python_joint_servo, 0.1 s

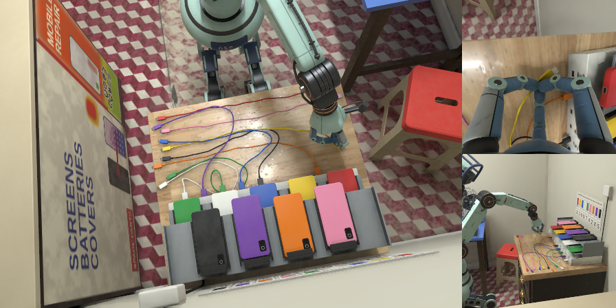R joints -20 16 84 2 44 51, 583 223 40, 34 22 -91, 80 -57 16, 1, tips 0 -9 132, 7 4 129, -7 5 132. Torso joints 60. Base. Camera 867 -41 1054, -28 -2 -96, 17 98 -7
arm.servo_j([-0.352, 0.278, 1.471, 0.027, 0.766, 0.898])
arm.gripper.move(0.001)
arm.move_thumb(0.000, -0.009, 0.132)
arm.move_index(0.007, 0.004, 0.129)
arm.move_middle(-0.007, 0.005, 0.132)
torso.move(0.060)
base.move(0.000, 0.000, 0.000)

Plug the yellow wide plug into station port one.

arm.servo_j([-0.374, 0.288, 1.476, -0.081, 0.728, 1.134])
arm.gripper.move(0.000)
arm.move_thumb(0.000, -0.005, 0.129)
arm.move_index(0.005, 0.003, 0.128)
arm.move_middle(-0.001, 0.001, 0.128)
